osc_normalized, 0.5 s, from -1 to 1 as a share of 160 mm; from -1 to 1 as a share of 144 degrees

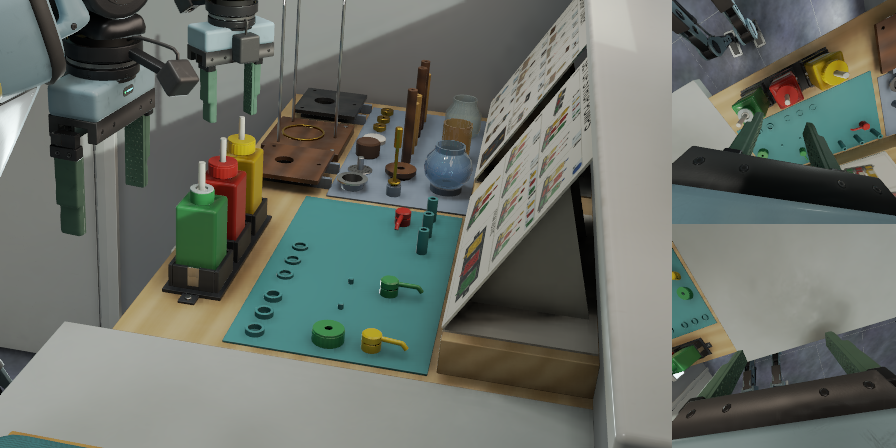R 443 -263 309, 0 -1 -100, 0 -100 1, 110. L 366 225 229, 1 0 -100, 55 83 0, 56. Base. Camera 887 -1062 717, -24 87 -43, 95 30 6

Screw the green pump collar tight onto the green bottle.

[0.000, 0.000, 0.000, 0.000, 0.000, 0.000, -1.00, 0.328, -0.264, -0.228, -0.001, 0.002, 0.339, -0.02, 0.000, 0.000, 0.000]
